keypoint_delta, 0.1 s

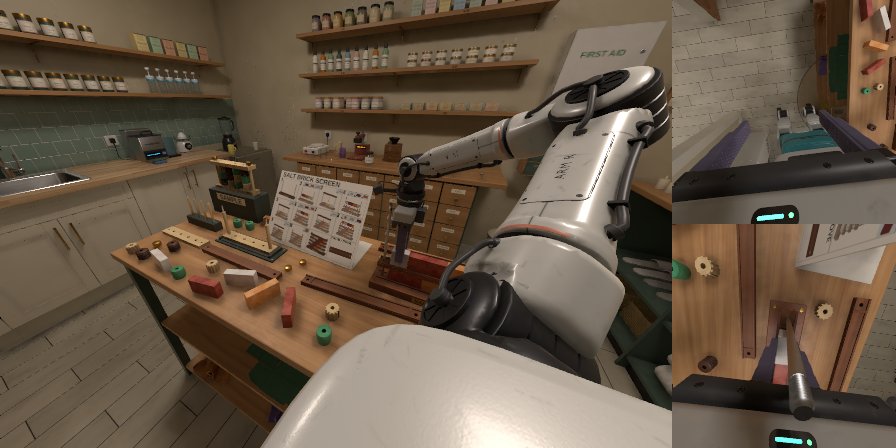R 191 398 537, 0 100 -1, 47 1 88, 24. L -299 32 -33, 0 100 0, 46 0 89, 128. Base. Head -63 29. Camera 524, 0 48 88, 100 0 0

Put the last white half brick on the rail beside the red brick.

R501505500511500522488500478 L500500500 B500500500
